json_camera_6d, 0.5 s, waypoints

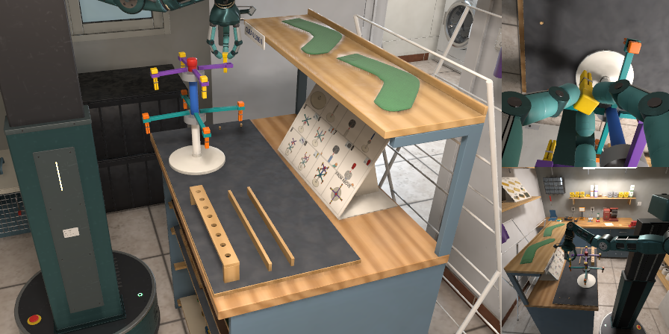R -79 -352 1586, -2 86 52, -4 52 -86, 16, tips 0 -15 152, 14 8 153, -15 9 153. Base. Camera 834, 1 -86 -51
{"arm": {"position": [-0.079, -0.352, 1.586], "rotation": [0.999, 0.035, -0.021, -0.036, 0.515, -0.856], "gripper": 0.016, "thumb": [0.000, -0.015, 0.152], "index": [0.014, 0.008, 0.153], "middle": [-0.015, 0.009, 0.153]}, "base": [0.000, 0.000, 0.000]}

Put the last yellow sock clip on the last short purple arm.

{"arm": {"position": [-0.065, -0.389, 1.525], "rotation": [0.788, 0.334, -0.517, -0.615, 0.391, -0.685], "gripper": 0.001, "thumb": [0.000, -0.012, 0.151], "index": [0.002, 0.005, 0.148], "middle": [-0.004, 0.007, 0.148]}, "base": [0.000, 0.000, 0.000]}
